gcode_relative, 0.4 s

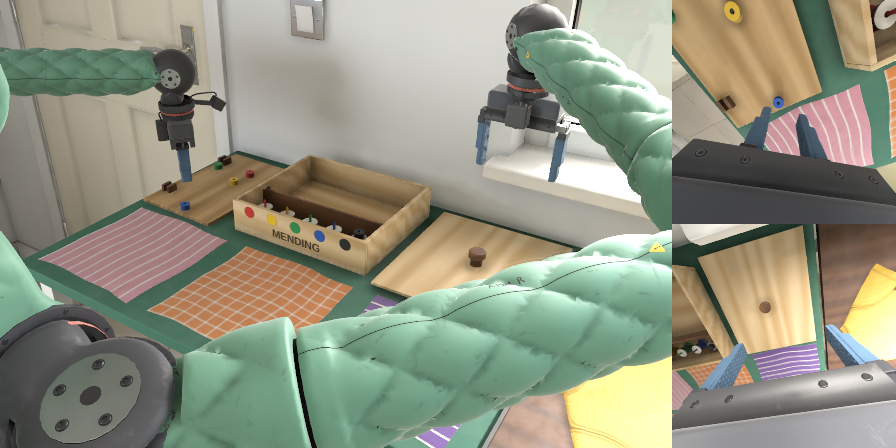R 828 -319 234, 0 0 -100, 0 -100 0, 110. L 716 330 99, 0 -1 -100, -65 -76 0, 36. Base. Camera -141 -595 671, 73 47 -50, 54 -84 0

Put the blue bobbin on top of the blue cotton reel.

T2 G91 G1 X-0.2 Y8.6 Z-39.5 A0.0 B0.0 C0.0 S36.7
